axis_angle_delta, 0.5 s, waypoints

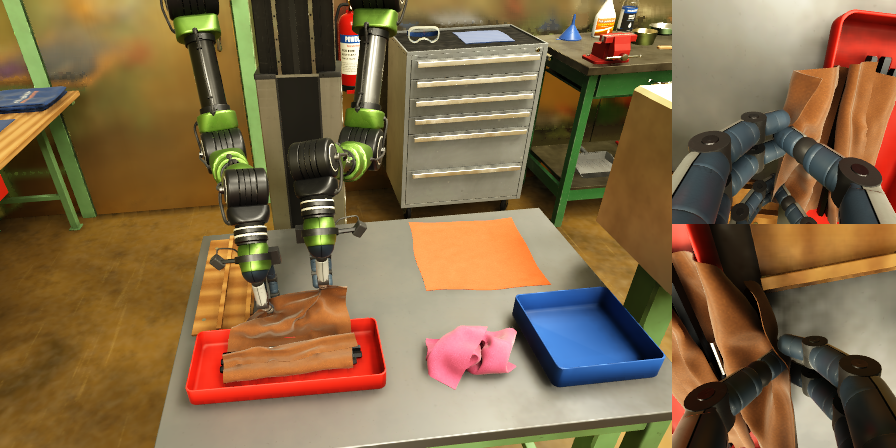R 626 -13 908, -3 10 -99, -100 -4 3, 0, tips 0 -5 146, 12 4 146, -12 3 148. L 617 94 955, -4 -1 -100, 99 12 -4, 0, tips 0 1 144, 12 -4 147, -12 -4 147. Base. Camera 1353 162 1560, -84 -4 -54, -3 100 -4

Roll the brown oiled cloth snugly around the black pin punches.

right position: 0.0 -0.1 0.2; rotation: -0.09 0.99 -0.04 0.1; thumb: 0.0 2.5 -1.5; index: 0.0 -1.9 -1.0; middle: 0.0 -2.2 -1.2
left position: 0.0 0.0 0.0; gripper: 0.0; thumb: 0.0 -2.1 -1.3; index: 0.0 2.0 -1.0; middle: 0.0 1.9 -1.0
base: 0.0 0.0 0.0
